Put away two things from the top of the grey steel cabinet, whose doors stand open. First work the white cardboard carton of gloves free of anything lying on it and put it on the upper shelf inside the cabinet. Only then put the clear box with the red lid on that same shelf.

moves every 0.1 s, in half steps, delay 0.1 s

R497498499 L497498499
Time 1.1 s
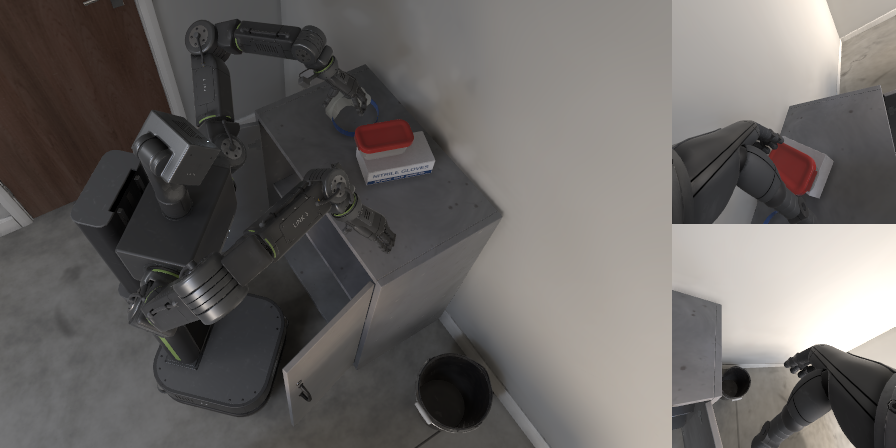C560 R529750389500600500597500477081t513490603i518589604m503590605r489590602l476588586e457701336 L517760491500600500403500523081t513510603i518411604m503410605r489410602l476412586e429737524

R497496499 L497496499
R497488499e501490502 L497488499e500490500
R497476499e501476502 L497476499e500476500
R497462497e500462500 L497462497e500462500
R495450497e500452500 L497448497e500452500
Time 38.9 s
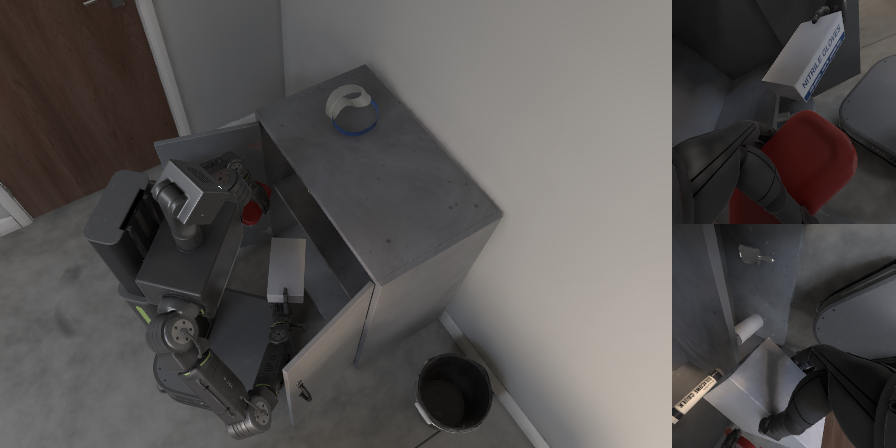C560 R477908420496484599500599516061t513505605i518578605m504579605r490578602l477580590e459854312 L443896501480598508410478538081t514515601i518404600m503408604r489409602l476411585e373837467

R509500503503506501500
R524504509503514501500 L498498501
R543510515503526501500
R563516523503538501500
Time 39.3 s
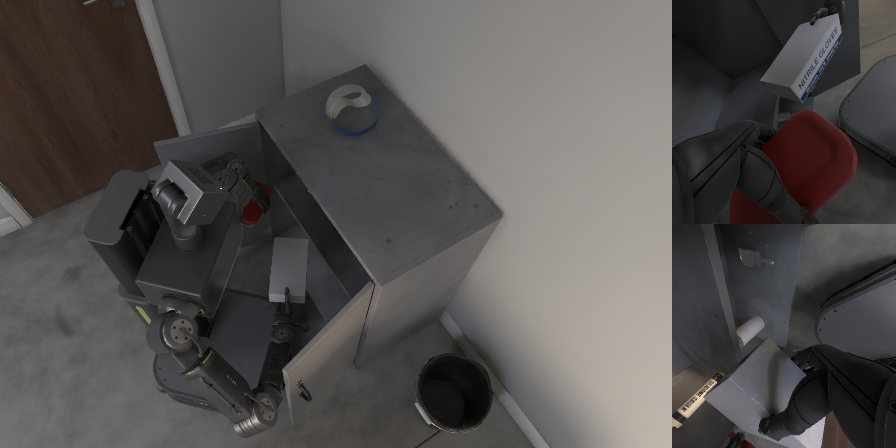C560 R479909421500485599500599515061t513505605i518578605m504579605r490578602l477581590e463852313 L443896501480598508410478538081t514515601i518404600m503408604r489409602l477411585e373837467

R575518530502544499500
R582520531502550499500e504526549 Lt495484503i501509503l500505503
R585520533500550500500e502528556
R500498500502500499500
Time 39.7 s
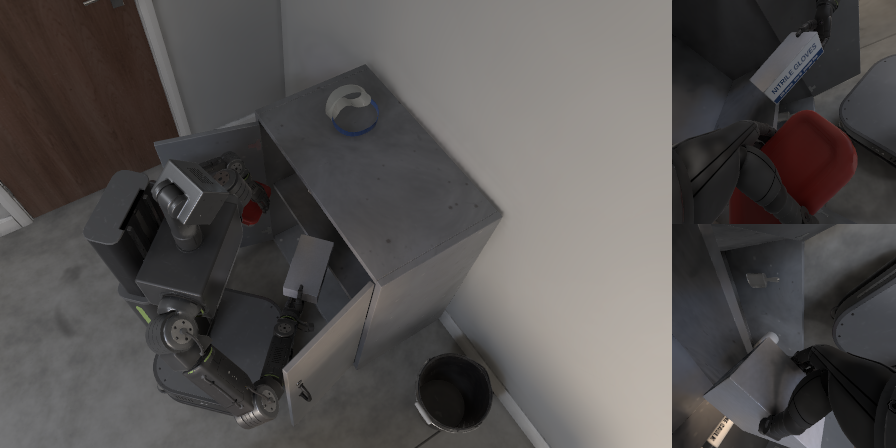C560 R490911425520485597503599515061t513505605i518579605m504579605r490578602l477580590e463855319 L443896501480598508410478538081t514515601i518404600m503408604r489409602l476411585e373837467

Rt498518499i499486501l500499500 Ll501504502
hold
hold
Rt498518499l500499501
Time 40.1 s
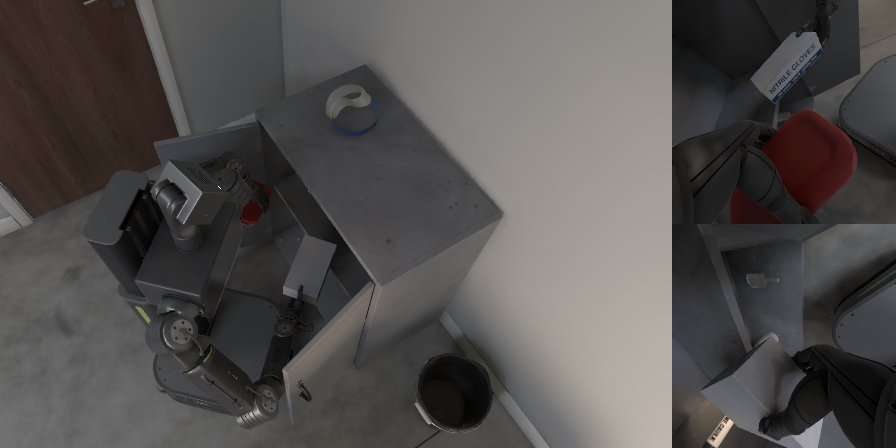C560 R490912425520485597503599515061t513505605i518579605m503579606r490578602l477579590e463855319 L443896501480598508410478538081t514515601i518404600m503408604r489409602l476411585e373837467

hold
R497498503504504499500
R491498505504512499500l500501499
R484498510502522499500l500497501
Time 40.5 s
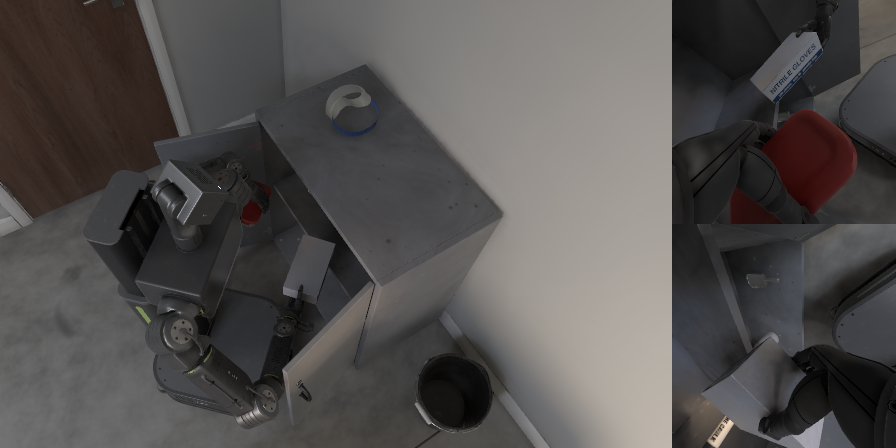C560 R490912425521485597503599515061t513505605i518579605m503579606r490578602l477578590e463855319 L443896501480598508410478538081t514514601i518404600m503408604r489409602l476412585e373837467

R475498513502530499500
R472498516502536499500m500493500l500496502
R472500516502538499500
R472502516503538501500
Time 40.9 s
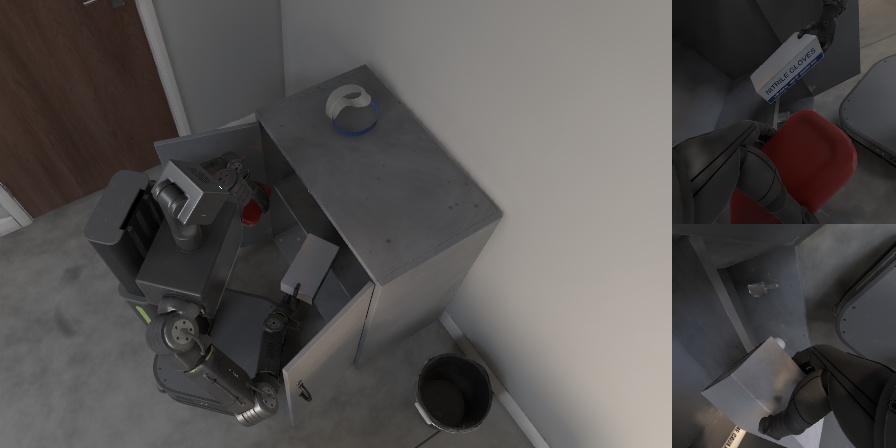C560 R487912427537485592506599514061t513505605i518579605m503579606r489578602l477577591e463857321 L443896501480598508410478538081t514514601i518404600m503408604r489409602l476412585e373837467

R472500516502538499500t497518499l501500500e470536531
R472500516502540499500e465540533
R472500518502540499500e460542537
R472500518502540499500
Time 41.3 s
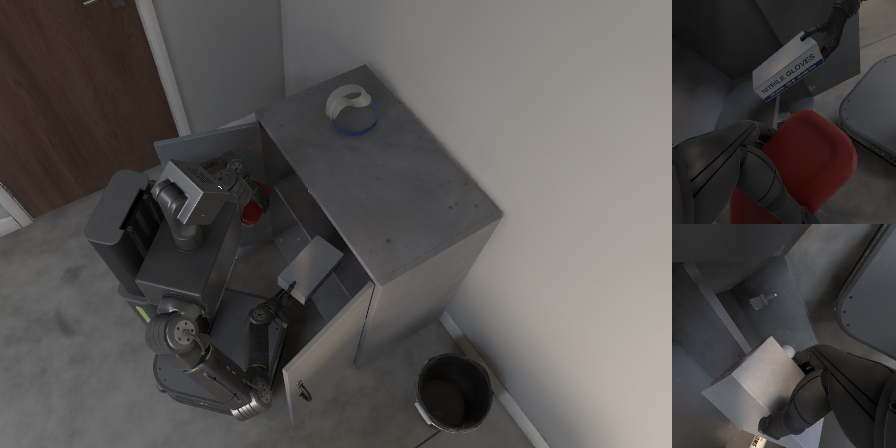C560 R484913429553485583508599512061t514505605i517579605m503579606r489578602l477578591e458862325 L443896501480598508410478538081t514514601i518404600m503408604r489409602l476412585e373837467

R472500518502538499500
R476500516504534499500e435544539
R479500513504528499500e436540534
R486500509502520499500e449528524
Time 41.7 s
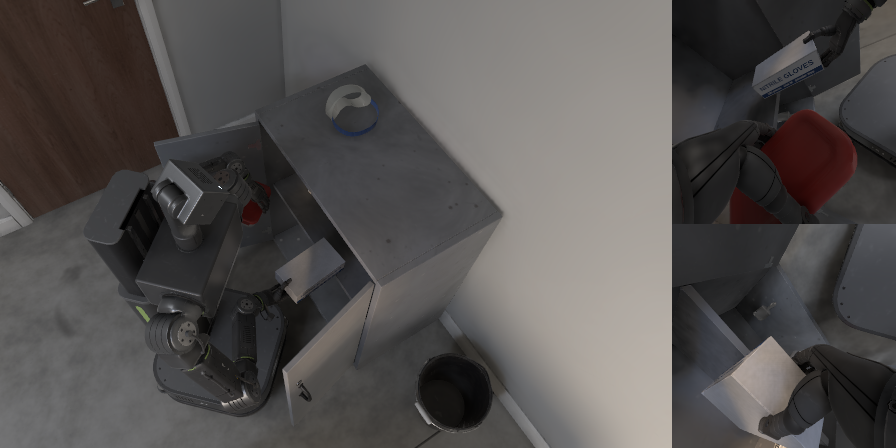C560 R480913432571485568510599511061t513505605i517579605m503579606r489578602l477579590e450869332 L443896501480598508410478538081t514514601i518404600m503408604r489409602l476411585e373837467

R491498503501512497500
hold
hold
hold
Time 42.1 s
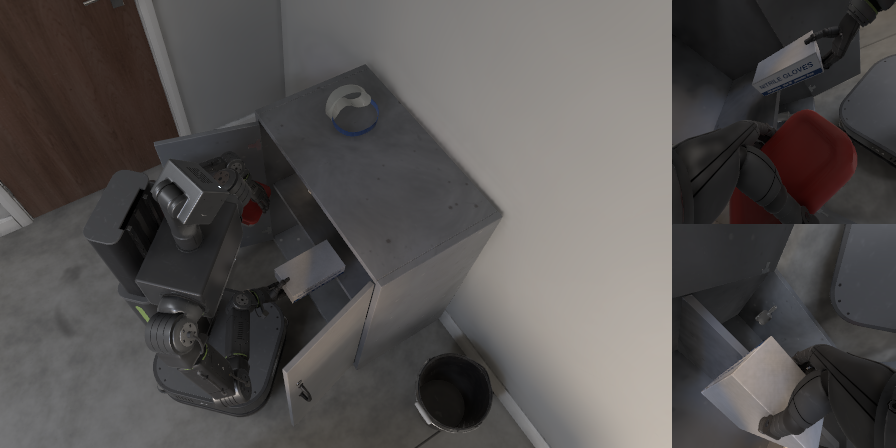C560 R478913432576485563511599510061t513505605i517579605m503579606r489578602l477579590e444873335 L443896501480598508410478538081t514514601i518404600m503408604r489409602l476411585e373837467

Rt496518499l501500500
hold
R502498499
R502500499
